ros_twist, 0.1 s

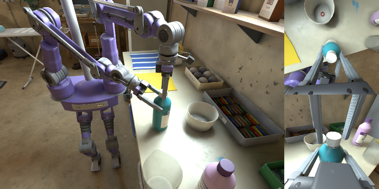R 350 401 155, 52 75 -41, 82 -57 0, 77. L 349 399 219, 0 0 -100, 97 -23 0, 56. Camera 842 224 596, -79 13 -61, 16 99 0

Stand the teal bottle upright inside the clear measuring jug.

right_twist: {linear: {x: 0.000, y: 0.000, z: 0.000}, angular: {x: 0.00, y: 0.00, z: 0.00}}
right_gripper: {position: 0.068}
left_twist: {linear: {x: -0.020, y: 0.068, z: 0.114}, angular: {x: 0.04, y: -0.02, z: 0.20}}
left_gripper: {position: 0.056}
